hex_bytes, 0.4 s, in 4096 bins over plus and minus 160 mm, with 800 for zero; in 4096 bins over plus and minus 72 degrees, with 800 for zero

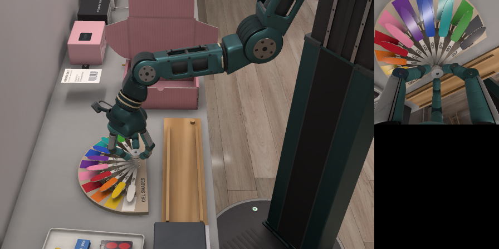R -111 826 886, 11 99 7, 85 -13 51, 29, tips 0 -23 151, 20 11 152, -20 11 152. Base. Camera 897, 2 64 77, 100 -3 0

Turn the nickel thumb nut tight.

7F18017E780C88F3BDC808007E680880E8088017DF80F801800800800
